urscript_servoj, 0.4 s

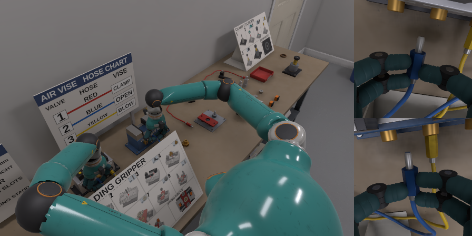R joints 96 47 -67 88 -94 92 -23, 537 -106 87, 4 0 -100, -10 -100 -1, 6, tips 0 -13 130, 12 11 130, -12 9 130. L joints 125 59 -116 95 -70 62 -32, 534 196 84, 6 2 -100, 12 -99 -1, 6, tips 0 14 130, 12 -10 131, -12 -9 131. Torso joints 447. Base. Camera -28 376 884, 50 -55 -67, -74 -67 -1
servoj([1.6682, 0.8178, -1.1619, 1.5423, -1.6409, 1.6037, -0.4009]) # right
rq_move(244) # right
set_thumb([0.000, -0.013, 0.130]) # right
set_index([0.012, 0.011, 0.130]) # right
set_middle([-0.012, 0.009, 0.130]) # right
servoj([2.1739, 1.0346, -2.0166, 1.6570, -1.2231, 1.0777, -0.5607]) # left
rq_move(243) # left
set_thumb([0.000, 0.014, 0.130]) # left
set_index([0.012, -0.010, 0.131]) # left
set_middle([-0.012, -0.009, 0.131]) # left
set_torso([0.447])
set_base([0.000, 0.000, 0.0000])

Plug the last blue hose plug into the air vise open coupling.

servoj([1.6280, 0.7398, -1.2014, 1.5009, -1.7006, 1.5444, -0.3973]) # right
rq_move(255) # right
set_thumb([0.000, 0.007, 0.114]) # right
set_index([0.012, -0.007, 0.119]) # right
set_middle([-0.012, -0.007, 0.120]) # right
servoj([2.1090, 0.9700, -2.0214, 1.6463, -1.2736, 1.0049, -0.5026]) # left
rq_move(255) # left
set_thumb([0.000, -0.007, 0.115]) # left
set_index([0.012, 0.008, 0.120]) # left
set_middle([-0.012, 0.007, 0.120]) # left
set_base([0.000, 0.000, -0.0001])
